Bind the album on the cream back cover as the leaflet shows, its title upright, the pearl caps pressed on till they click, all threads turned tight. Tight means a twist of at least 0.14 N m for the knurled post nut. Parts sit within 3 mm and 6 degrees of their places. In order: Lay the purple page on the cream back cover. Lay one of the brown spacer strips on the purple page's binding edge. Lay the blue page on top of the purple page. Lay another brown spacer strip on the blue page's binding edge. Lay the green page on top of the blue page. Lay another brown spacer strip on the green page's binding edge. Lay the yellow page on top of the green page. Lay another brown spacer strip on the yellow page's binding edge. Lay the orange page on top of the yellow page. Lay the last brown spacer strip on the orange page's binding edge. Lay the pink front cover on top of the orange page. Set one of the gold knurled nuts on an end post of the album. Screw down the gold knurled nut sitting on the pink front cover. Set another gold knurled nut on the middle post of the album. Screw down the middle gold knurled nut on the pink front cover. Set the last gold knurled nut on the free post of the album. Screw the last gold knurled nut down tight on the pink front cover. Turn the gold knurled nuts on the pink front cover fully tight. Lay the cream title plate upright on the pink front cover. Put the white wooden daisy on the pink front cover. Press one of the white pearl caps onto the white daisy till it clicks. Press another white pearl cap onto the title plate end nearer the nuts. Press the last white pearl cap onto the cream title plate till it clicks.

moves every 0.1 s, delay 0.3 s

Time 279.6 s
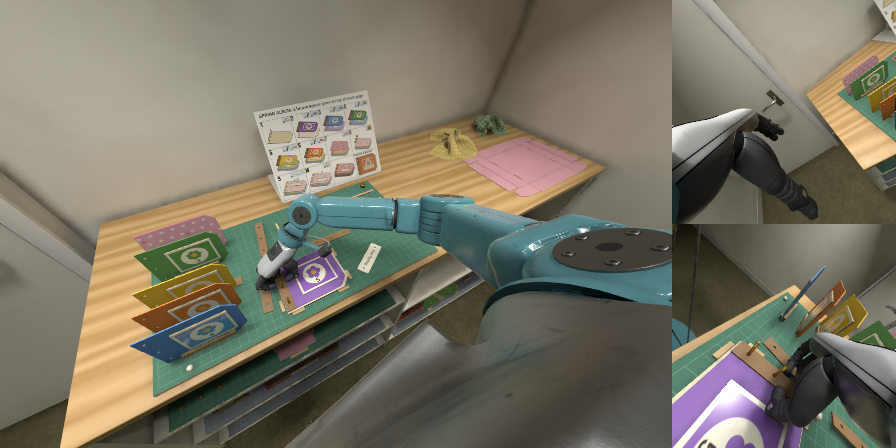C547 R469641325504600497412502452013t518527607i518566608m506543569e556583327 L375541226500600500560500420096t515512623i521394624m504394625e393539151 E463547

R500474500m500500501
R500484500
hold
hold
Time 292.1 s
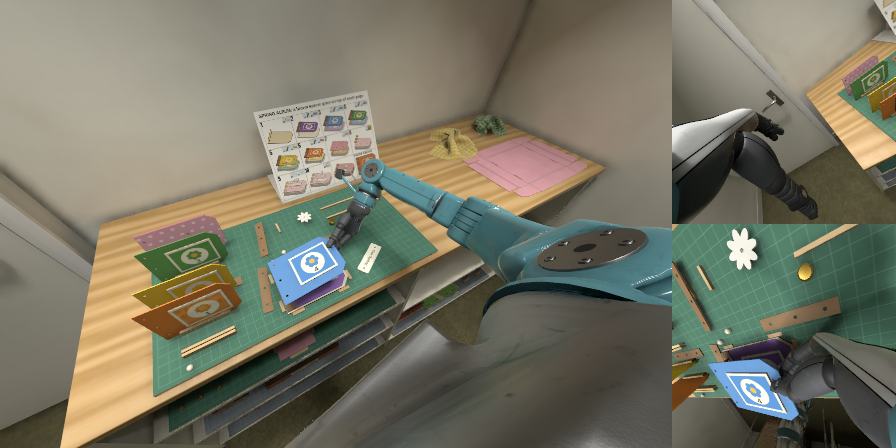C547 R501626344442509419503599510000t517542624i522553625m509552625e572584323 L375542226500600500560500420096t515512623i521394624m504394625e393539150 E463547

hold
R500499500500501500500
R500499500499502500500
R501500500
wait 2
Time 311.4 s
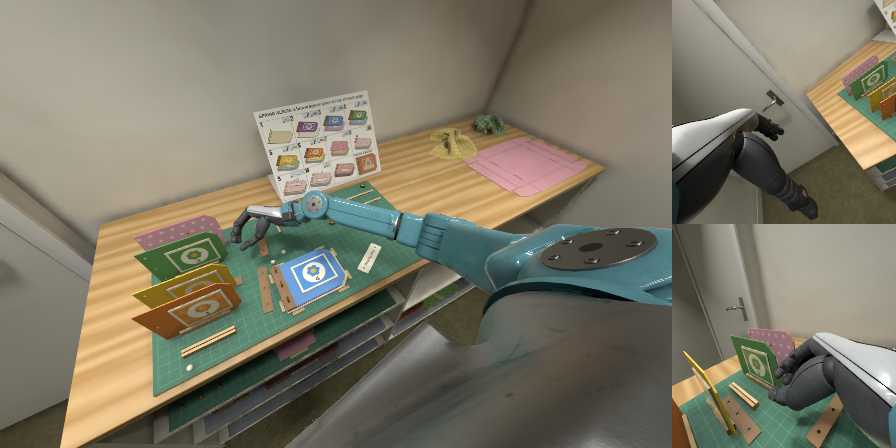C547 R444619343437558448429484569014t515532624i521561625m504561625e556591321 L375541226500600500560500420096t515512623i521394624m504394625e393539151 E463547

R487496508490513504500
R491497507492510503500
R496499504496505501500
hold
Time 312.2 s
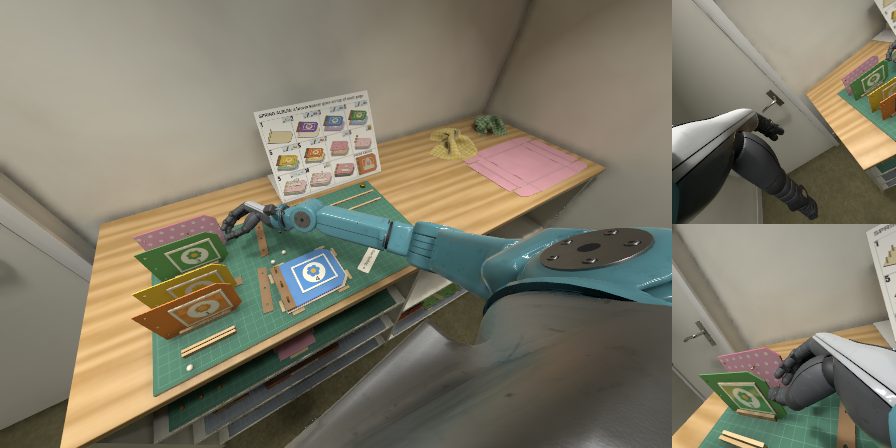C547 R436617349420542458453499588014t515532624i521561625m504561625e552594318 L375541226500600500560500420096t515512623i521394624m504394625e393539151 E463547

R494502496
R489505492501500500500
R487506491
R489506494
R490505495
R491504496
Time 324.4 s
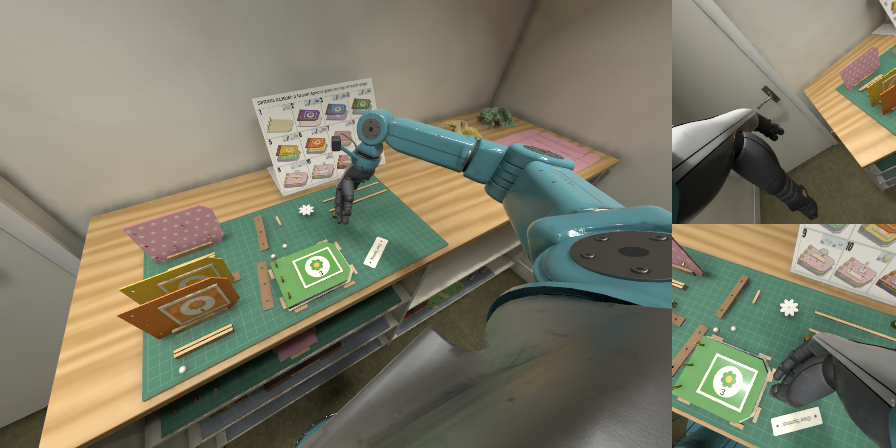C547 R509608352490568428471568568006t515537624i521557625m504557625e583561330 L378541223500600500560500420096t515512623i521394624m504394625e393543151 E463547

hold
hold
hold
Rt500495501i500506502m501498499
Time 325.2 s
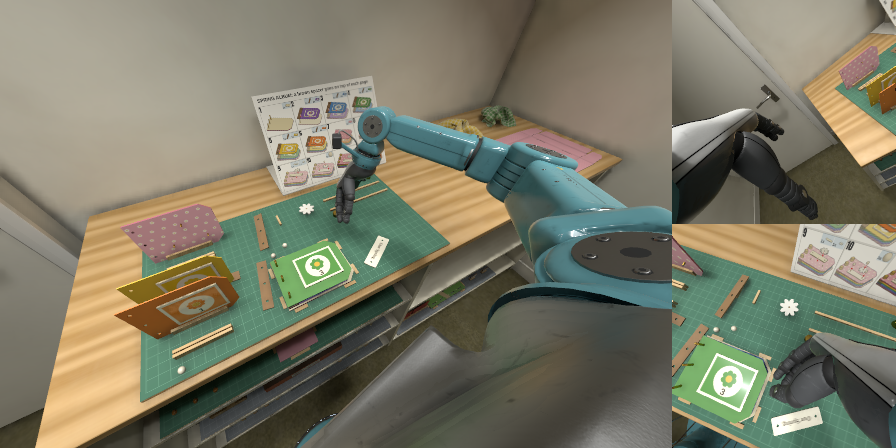C547 R510607351490568427471568568010t515534625i521562627m504555624e583561330 L378541223500600500560500420096t515512623i521394624m504394625e392544152 E463547

Rt500483496
hold
Rm500501497
hold
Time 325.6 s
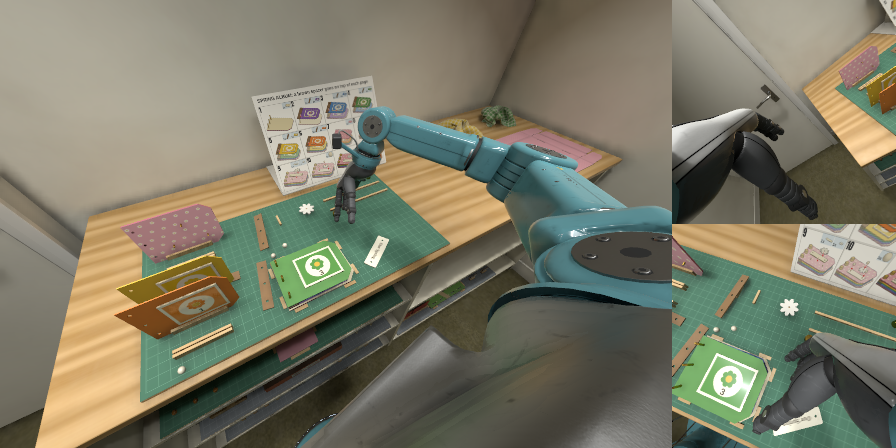C547 R510607351490568427471568568066t516492624i516603625m506542579e583561330 L378541223500600500560500420096t515512623i521394624m504394625e392544152 E463547

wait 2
R491502501503492502500t500502501i500497501
R482504502506484503500t500508501i500491501
R474504503507479504500t500512502i500487501
R471505504508478504500t500513501
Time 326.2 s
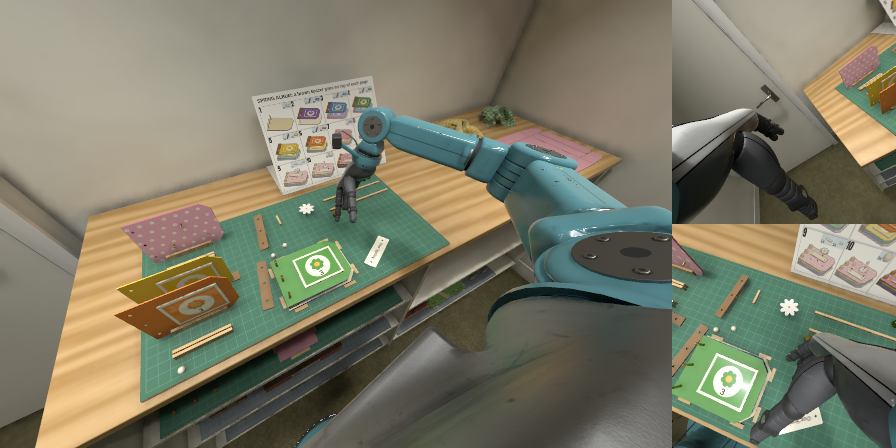C547 R509607351490568428470567568071t515487623i515604624m506543575e583561330 L378541223500600500560500420096t515512623i521394624m504394625e392544152 E463547

R470505504508478504500t500510500i500495497
R470505504508478504500i500494489
R469504504509478505500t500502497i500489482
R469505504509478505500t501505493i501490485
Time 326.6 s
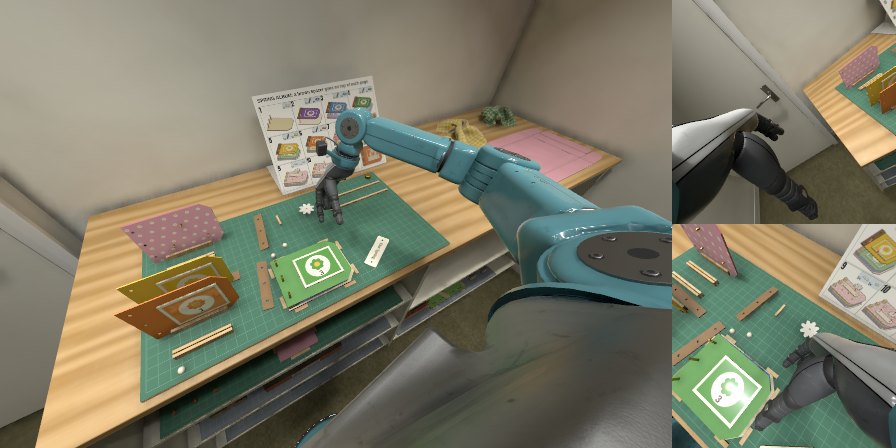C547 R499609353508576435446558561050t515501626i515590626m506543575e573564333 L378541223500600500560500420096t515512623i521394624m504394625e392544152 E463547

R470505503508479504500t501511484i501490492
R470505503508479504500t500510484i501490498
R470505503509478505500t500510489i501495500
R471505503509478505500t501509496i501496500
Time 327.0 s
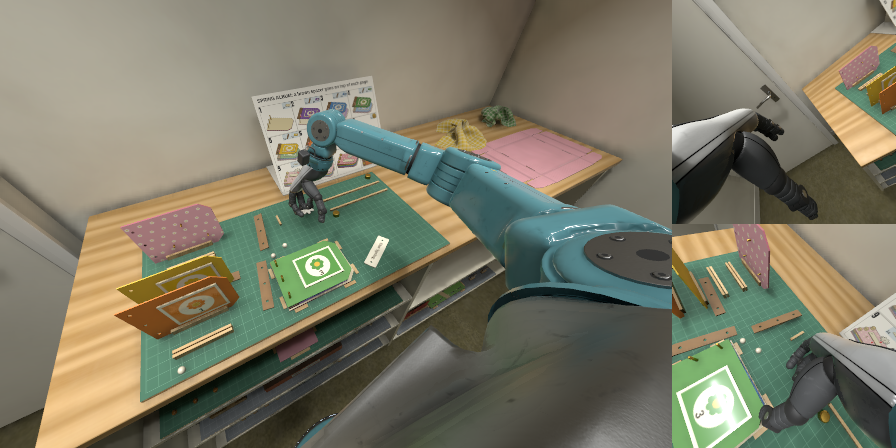C547 R486611355521584450425547546037t516508620i516577608m506543575e559565335 L378541223500600500560500420096t515512623i521394624m504394625e392544152 E463547

R471505503508478504500t500505500
R471505503508478504500t500499500i500496499m500500498
R471505503509478505500t500498500i500499500m500500499
R471505503509478505500t501504499
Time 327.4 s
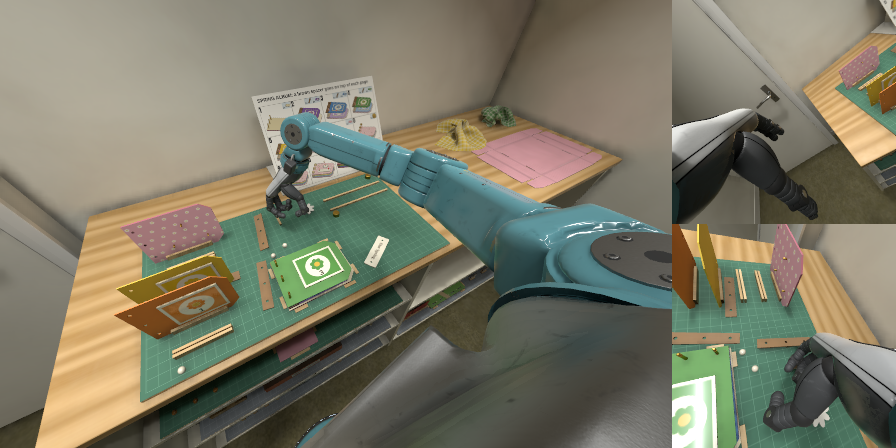C547 R474614357529590468410537524020t517521607i517569608m506543575e546566335 L378541223500600500560500420096t515512623i521394624m504394625e392544152 E463547

R471505503509478505500m500500501
R472506503508478504500
R474510503508479504500t500501500i500498500
R477514502508480504500t500501500i499500500
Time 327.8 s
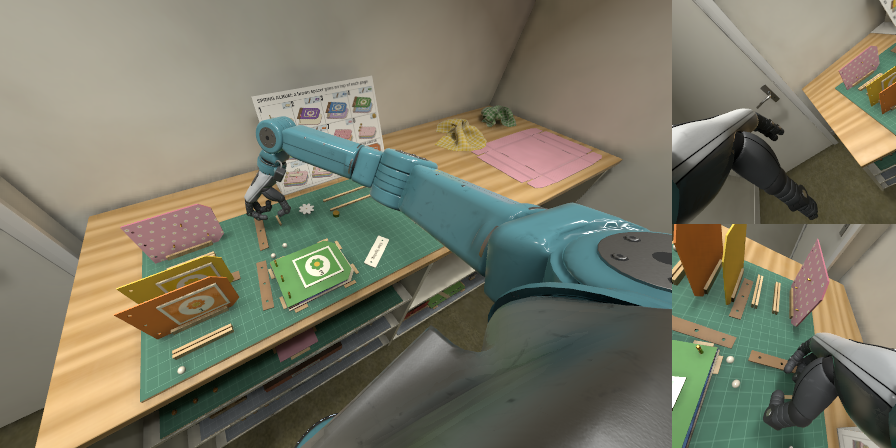C547 R461616359530595489405530497017t517523606i518567607m506543573e533564332 L378541223500600500560500420096t515512623i521394624m504394625e392544152 E463547

R485517502506485503500i500499500
R492516501504491502500i500501500
R497510500502496501500
hold
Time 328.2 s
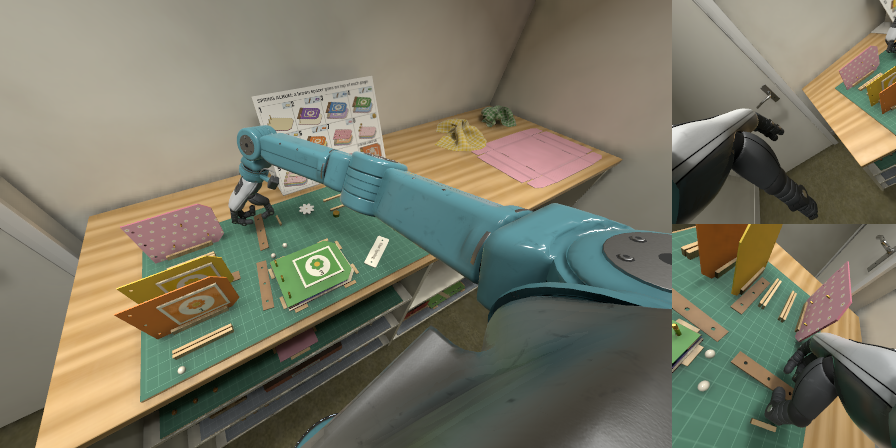C547 R451621361525597508408526472014t517526606i517567608m506543574e519563328 L378541223500600500560500420096t515512623i521394624m504394625e392544152 E463547

hold
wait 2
R501506501
R502511502
R502511501
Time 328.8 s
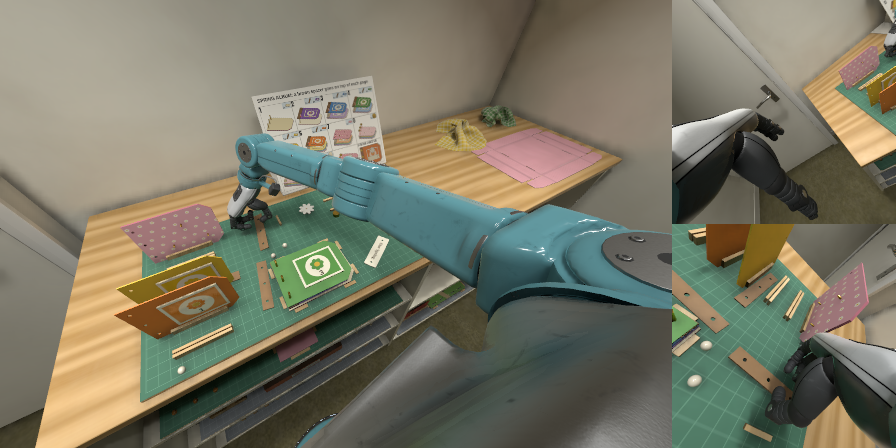C547 R450624361523597512409526467014t517526606i517567608m506543574e516563325 L378541223500600500560500420096t515512623i521394624m504394625e392544152 E463547

R502509501
R502505501
hold
R500500500
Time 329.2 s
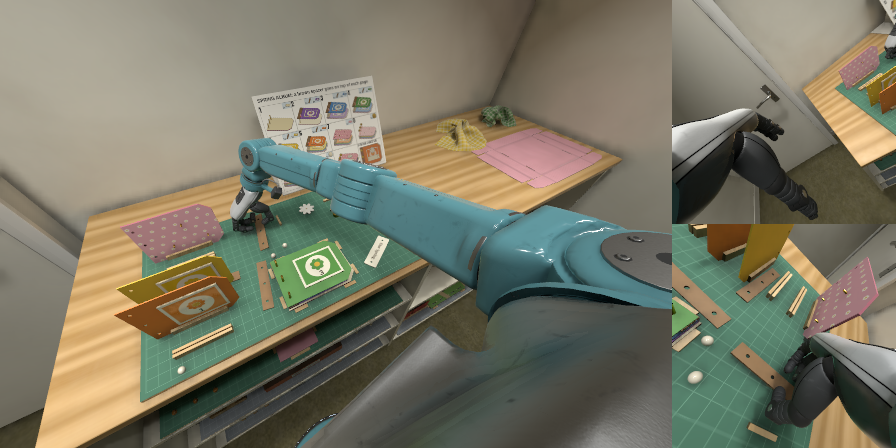C547 R450627362523597512409526467014t517526606i517567608m506543574e515564325 L378541223500600500560500420096t515512623i521394624m504394625e392544152 E463547

hold
Rt500502500i500497500
Rt500505500i500495500
hold
Ri501495500
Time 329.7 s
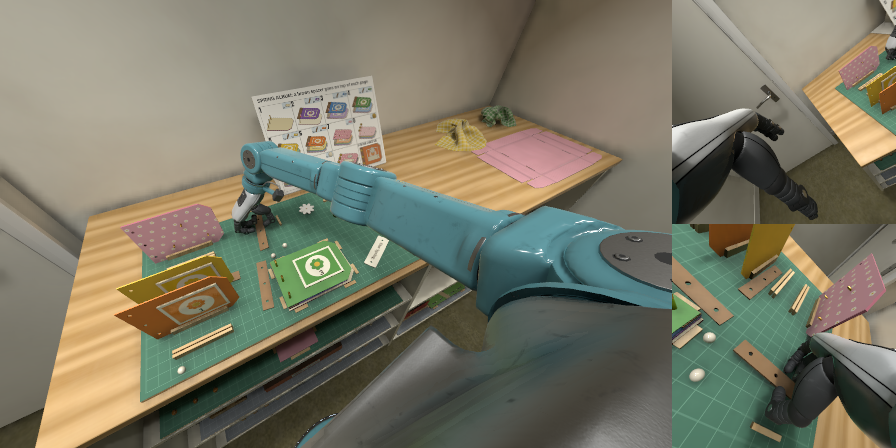C547 R451629362523597512409526467014t517526606i517567608m506543574e515565324 L378541223500600500560500420096t515512623i521394624m504394625e392544152 E463547

Rt500499499i500499499
Rt500501499i500497498m500500498
R500500500t501504498i501495497m500500497
R500496500i501496498m500500497
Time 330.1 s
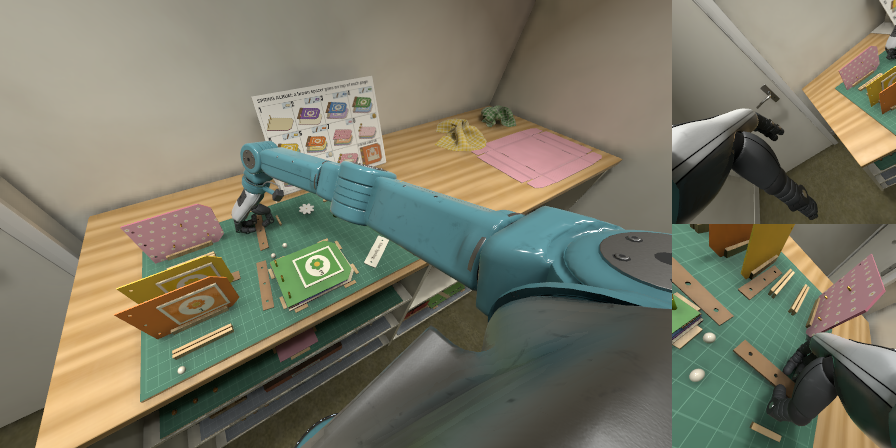C547 R451629362523597512409526467010t517529607i518564608m506543574e515565324 L378541223500600500560500420096t515512623i521394624m504394625e392544152 E463547

R500491500t500505498i501494498m500500497
R500486500m500500497
R501482498m500500497
R505477489499498502500m500500497e525499514
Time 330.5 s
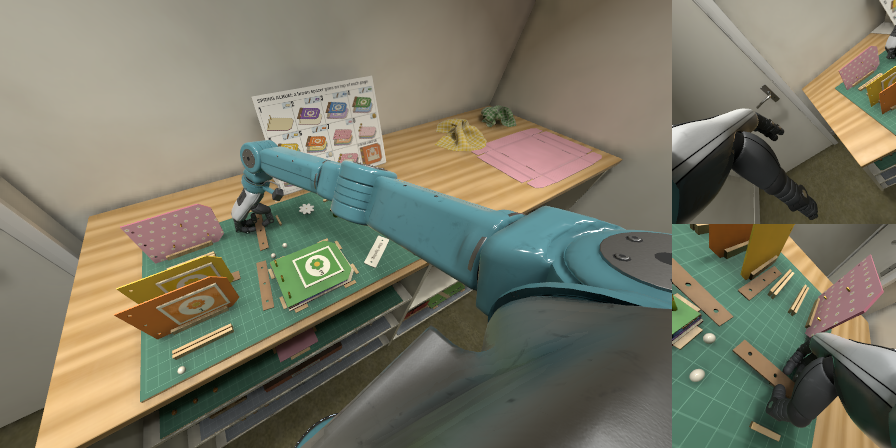C547 R451628362523597512409526467010t518529607i518564608m506543571e515565325 L378541223500600500560500420096t515512623i521394624m504394625e392544152 E463547

R512475478497497503500
R520480468495497505500m500500497
R523486461494496506500
R525492457494496507500m500500497
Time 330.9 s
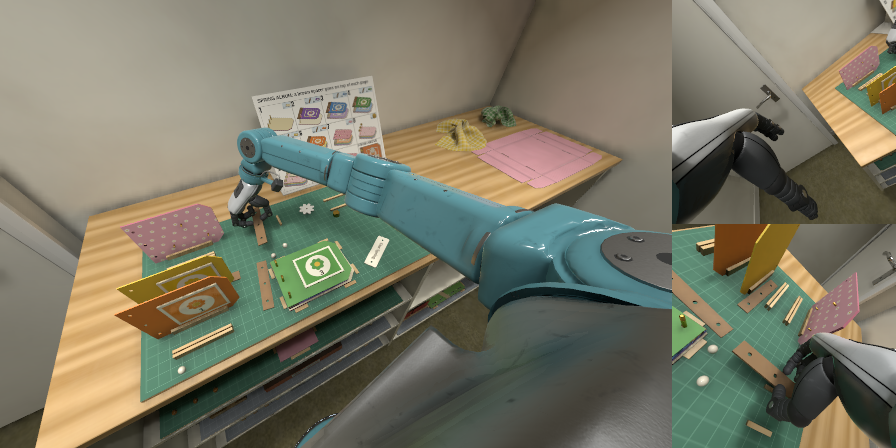C547 R452619359521597512409524466009t518529607i518563608m506543567e521564328 L378541223500600500560500420096t515512623i521394624m504394625e393544152 E463547

R525498456493496507500
R524502457493495506500e540513498
R523504459493495506500m500502499e536510497
R518507466495497505500
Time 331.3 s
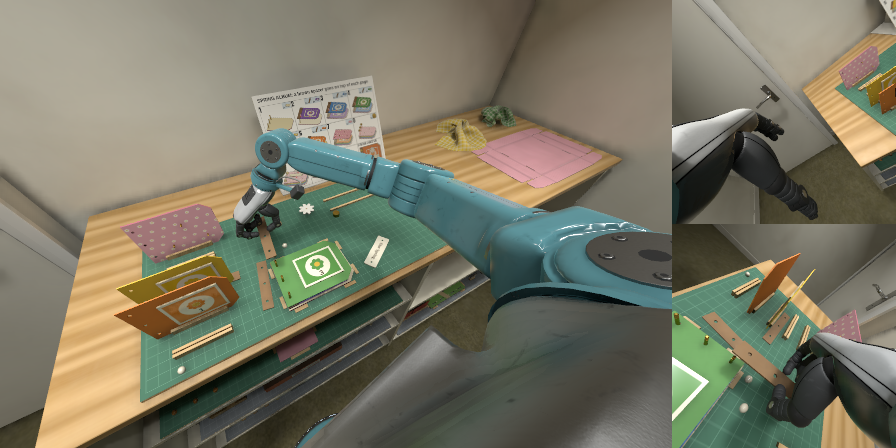C547 R461614342511599506409513459009t518529607i518563608m506543564e542569333 L378541223500600500560500420096t515512623i521394624m504394625e392544152 E463547

R513509475496498503500
R509509482497498502500
R508508486
R505505492
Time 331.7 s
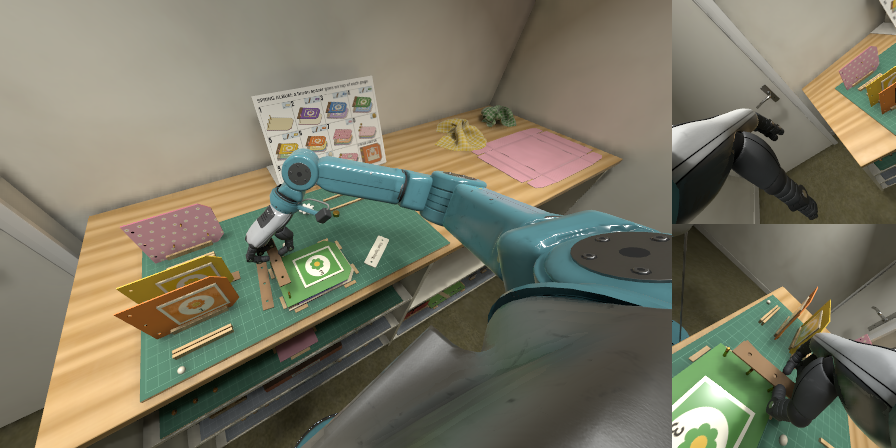C547 R469616328504600499411503454010t518529607i518563608m506545563e557574331 L378541223500600500560500420096t515512623i521394624m504394625e392544152 E463547

R502502498499500500500
R500501500
hold
hold
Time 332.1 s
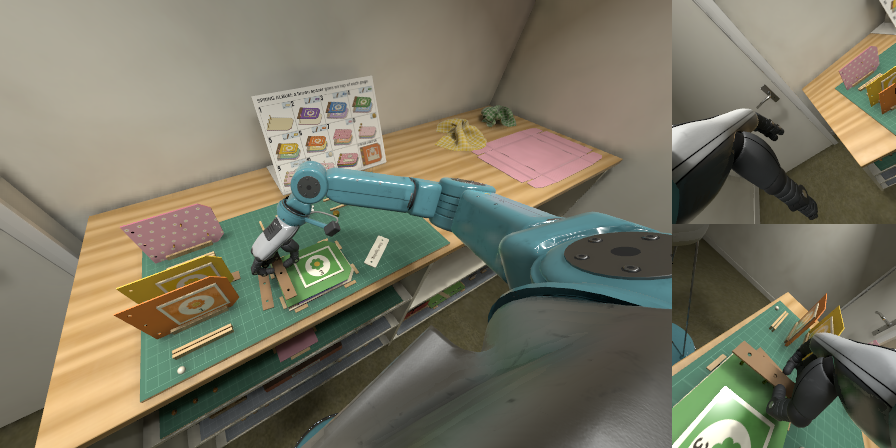C547 R472619322502600497412501453010t518529607i518563608m506545563e561576330 L378541223500600500560500420096t515512623i521394624m504394625e392544152 E463547

R499502499500500499500
R498504499500499498500
R499506500
R500506500
R500508500
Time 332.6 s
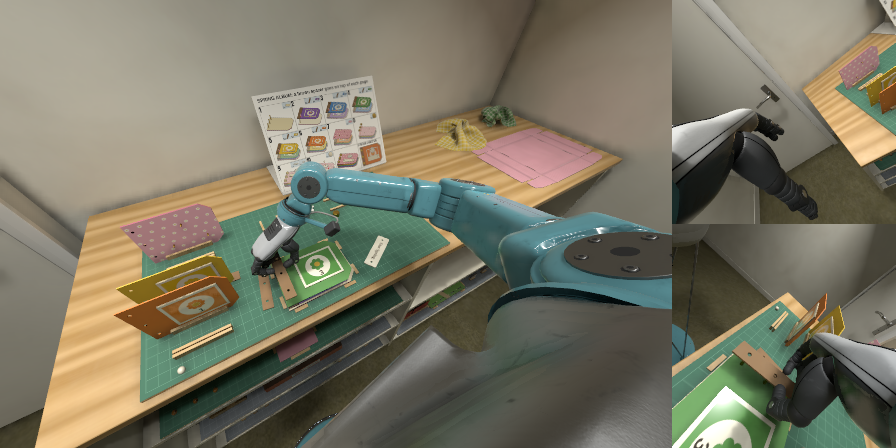C547 R472619321503600496412501453010t518529607i518563608m506545563e561577330 L378541223500600500560500420096t515512623i521394624m504394625e392544152 E463547

R500510500
R500511500
R500511500501500500500
R500507500
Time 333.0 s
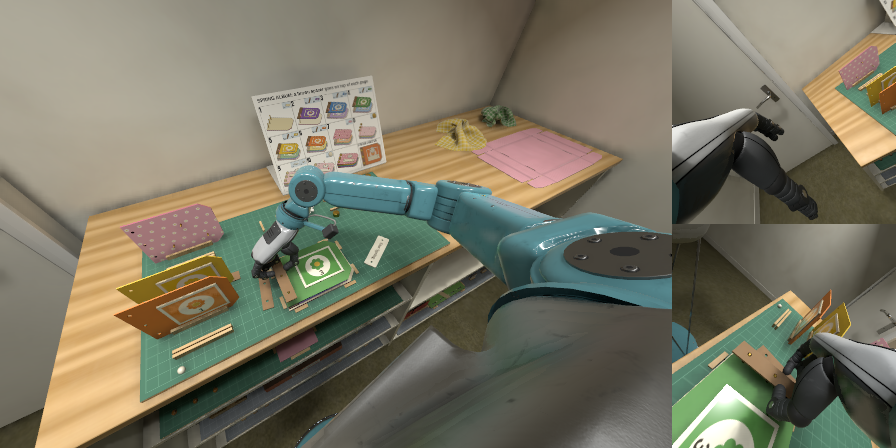C547 R472622321504600496412502452010t518529607i518563608m506545563e560578329 L378541223500600500560500420096t515512623i521394624m504394625e392544152 E463547

hold
hold
Rt500504498i501496498
Rt500501499i500499499
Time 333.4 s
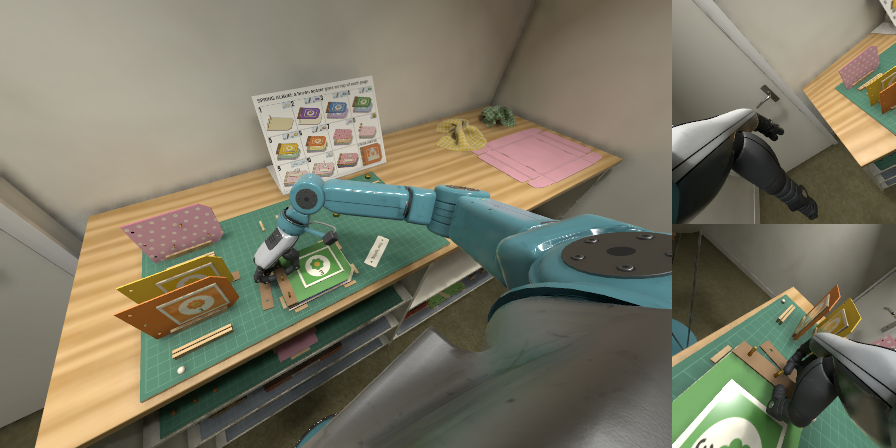C547 R472626321504600497412502452010t518529607i518563608m506545563e560579328 L378541223500600500560500420096t515512623i521394624m504394625e392544152 E463547

Rt500499500i500501500
Rt500498500i500501500
Rt500497500i500502500
Rt500499500i500503500m500499504
Rm500498507
R500498500i500501500m500498507
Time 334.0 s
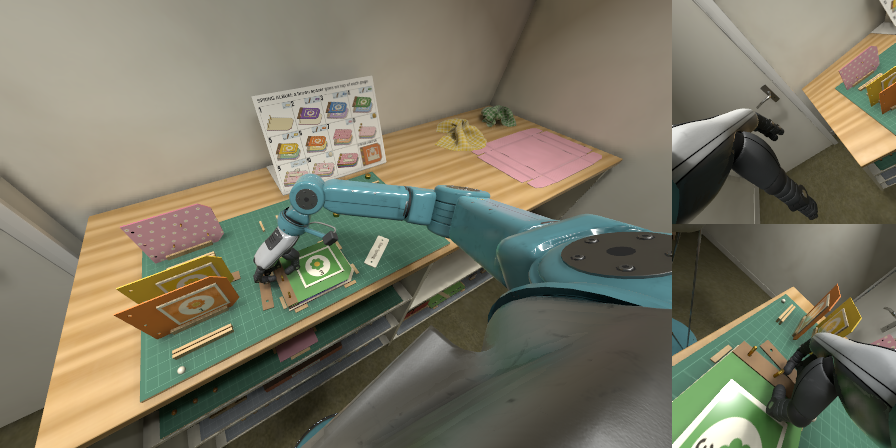C547 R472626321504600497412502452012t518528607i518564608m506545563e560579328 L378541223500600500560500420096t515512623i521394624m504394625e392544152 E463547

R500494500m500500506
R500487500m500500505
R500481500
R499477500
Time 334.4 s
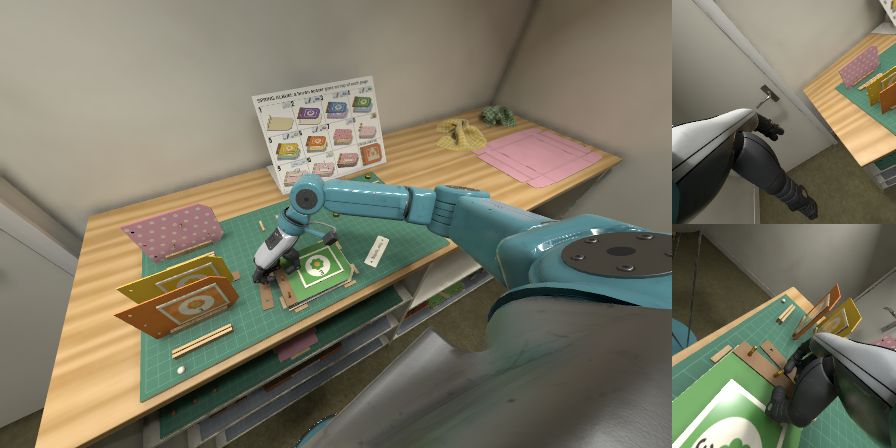C547 R472626321504600497412502452013t518527607i518567608m506543569e560579328 L378541223500600500560500420096t515512623i521394624m504394625e392544152 E463547

R500478500
R500486500
hold
hold
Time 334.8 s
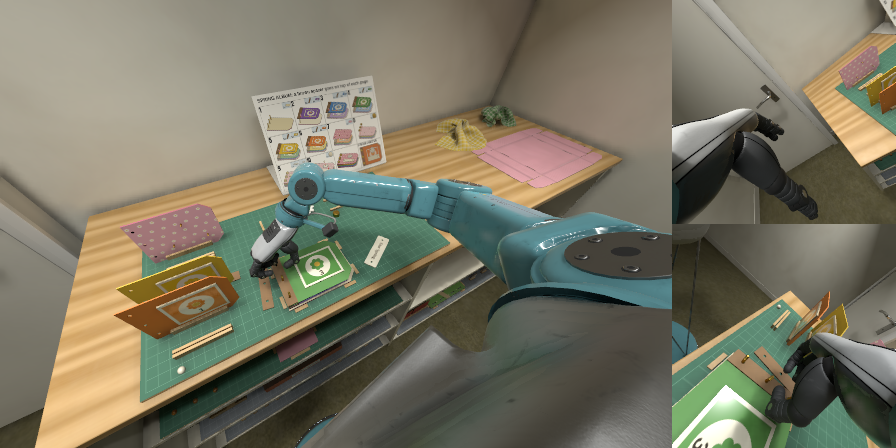C547 R472619321504600497412502452013t518527607i518567608m506543574e560576330 L378541223500600500560500420096t515512623i521394624m504394625e392544152 E463547

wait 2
Rt500500501i499501502m500500501
Rt500494509i499509511m499501512
Rt500481517i500523517m498512533
Rt499469515i503530513m498540546
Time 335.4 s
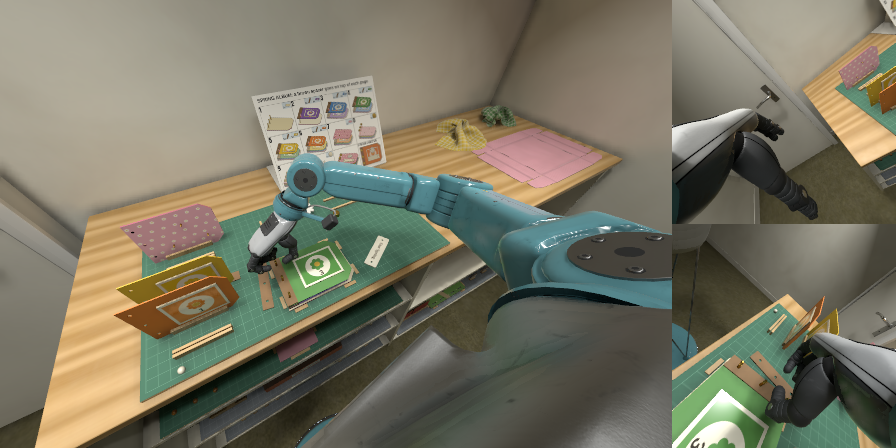C547 R472615321504600497412502452013t518527607i518567608m506543574e560575331 L378541223500600500560500420096t515512623i521394624m504394625e392544152 E463547

Rt498470506i504523504m499559535
Rt499481500i504511500m500542517
Rt499491498i502507498m500523501
Rt499496499i501504499m500510499
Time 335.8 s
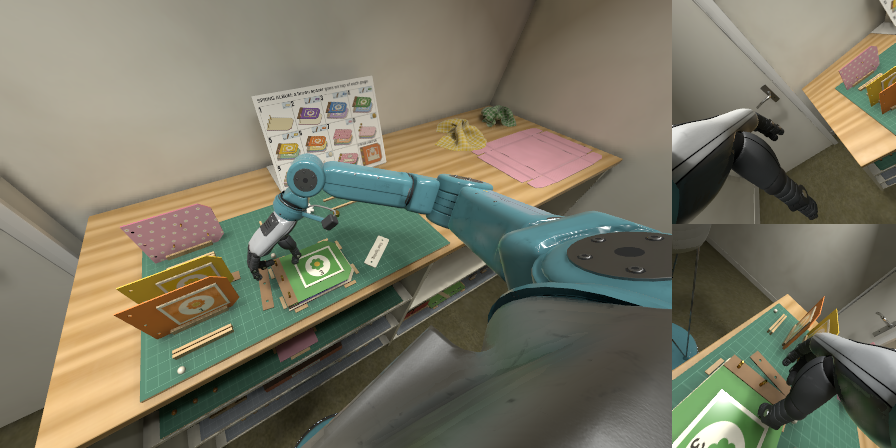C547 R472615321504600497412502452065t517502625i518596626m504568618e560575331 L378541223500600500560500420096t515512623i521394624m504394625e392544152 E463547

hold
Rm500504500
hold
hold
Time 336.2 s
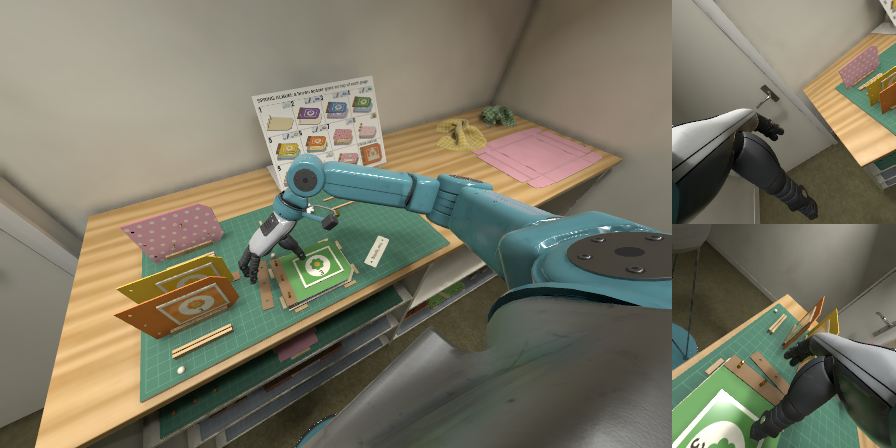C547 R472615321504600497412502452096t516488623i521606624m504604625e560575331 L378541223500600500560500420096t515512623i521394624m504394625e392544152 E463547

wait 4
R497498500495506501500t500508501i500495501m500497500
R495496501491511503500t500513501i500489501m500492500
R494495502489513504500t500516501i500486501m500488500
R494495502489513504500t500514500i500488500m500488500
R494496502489514504500t500513500i500489500m500488500
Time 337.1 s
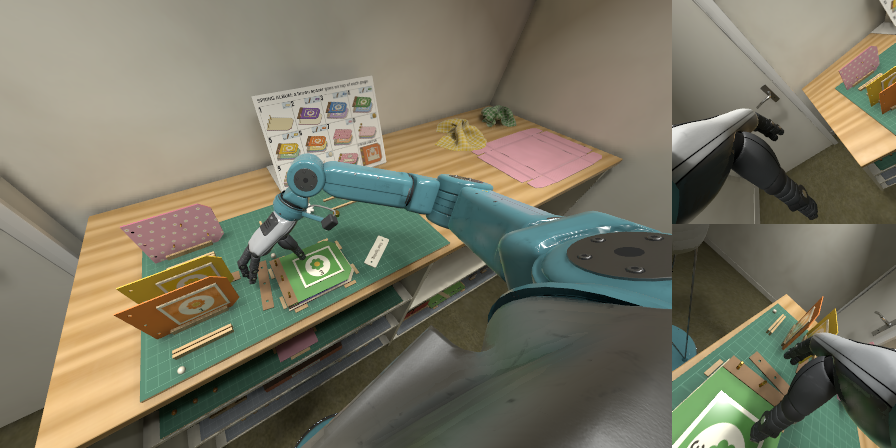C547 R471615321503600494411500455096t515490623i521604625m504606625e560575330 L378541223500600500560500420096t515512623i521394624m504394625e392544152 E463547

R494497502489514504500t500513500i500489500m500488500
R494497501489513504500t500513500i500489500m500488500
R494497501489513504500t500511500i500488500m500488500
R495497501489514503500t500509500i500488500m500488500
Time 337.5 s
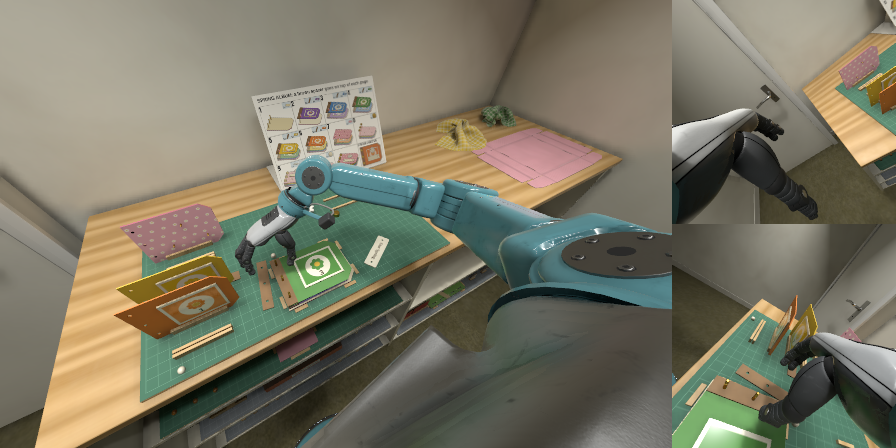C547 R469613321495598478404490474065t515509624i521587626m504591625e563578329 L378541223500600500560500420096t515512623i521394624m504394625e392544152 E463547

R495498501489514503500t500508500i500487500m500488500
R495497502489513504500t500509500i500492500m500488500
R495498501489513504500t500507500i500494500m500493500
R495498501489514504500t500503500i500496500m500495500e509503496
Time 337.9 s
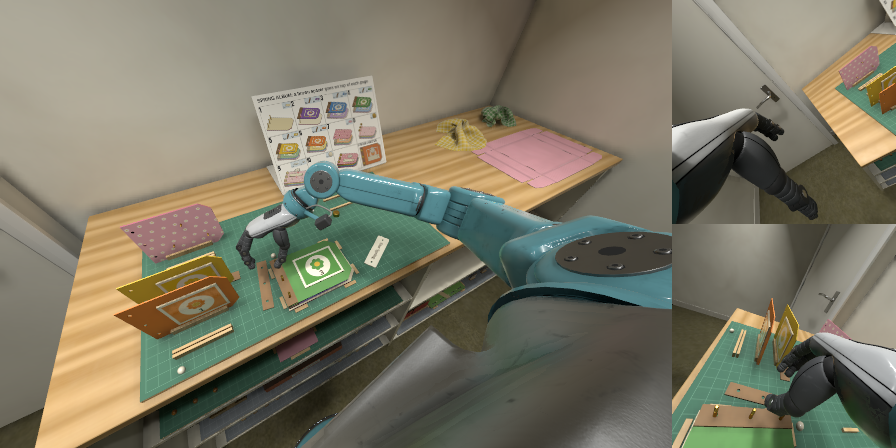C547 R466611321485592465402482496036t515523624i521572626m504575625e566580327 L378541223500600500560500420096t515512623i521394624m504394625e392544152 E463547

R495498501489514504500i500497499m500499499
R495498500489513504500t501510497i500491497m500496498
R495498500489513504500t500502500i500498500m500499500
R495498500489514504500t500507498i500496499m500498500
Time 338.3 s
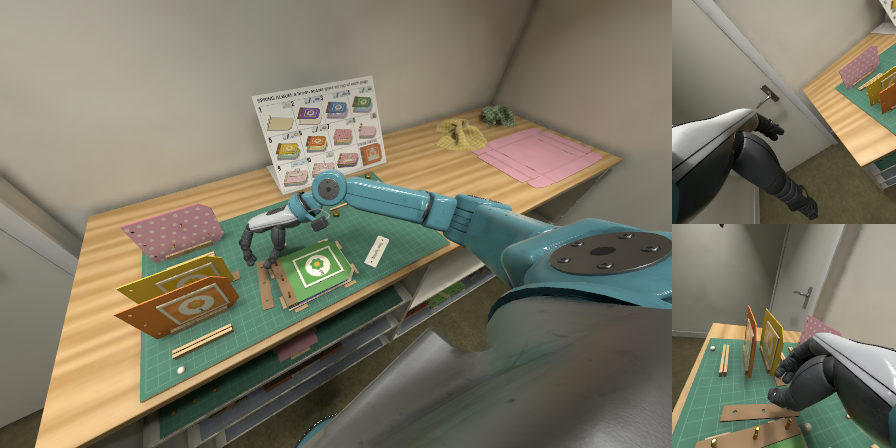C547 R463610322471584454404478519017t515531624i521562626m504564625e570582325 L378541223500600500560500420096t515512623i521394624m504394625e392544152 E463547

R495498501489514504500t501512496i499493498m500496499
R495498500489514504500t499497501i500504501m500500501
R494498500489513504500
R494498499489513504500
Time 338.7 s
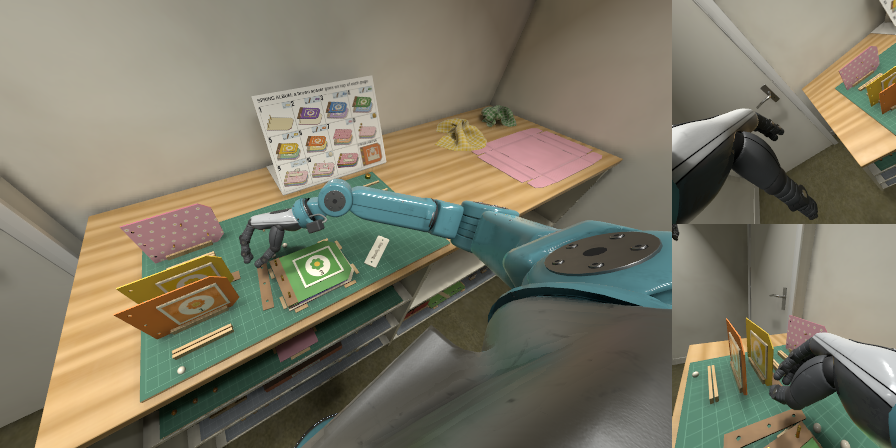C547 R460608321457574448412478542009t516536623i521557625m504562625e573584322 L378541223500600500560500420096t515512623i521394624m504394625e392544152 E463547

R494499500489514503500t500496501
R494498499489514503500
R494498499489514504500
R493497499489514504500
